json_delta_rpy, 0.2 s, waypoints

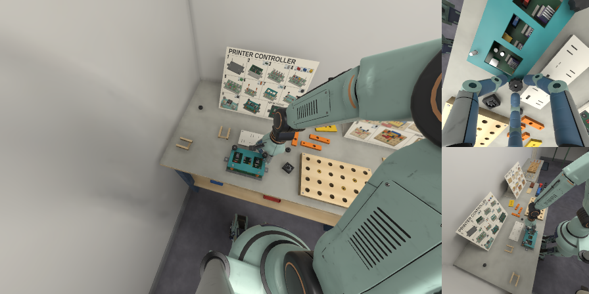R 343 109 73, 0 1 -100, 100 4 0, 34, tips 0 -25 147, 21 13 146, -22 13 146. Base. Camera 33 228 669, 44 13 -89, 28 -96 0

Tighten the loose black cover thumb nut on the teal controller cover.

{"arm": {"position": {"x": 0.6, "y": 1.3, "z": 0.0}, "rotation": {"roll": 0.0, "pitch": 0.0, "yaw": 29.5}, "thumb": {"thumb_x": 0.0, "thumb_y": -0.1, "thumb_z": 0.0}, "index": {"index_x": -0.5, "index_y": -0.5, "index_z": -0.1}, "middle": {"middle_x": -0.1, "middle_y": 0.0, "middle_z": -0.1}}, "base": {"forward": 0.0, "left": -0.1, "turn_left": 0.0}}
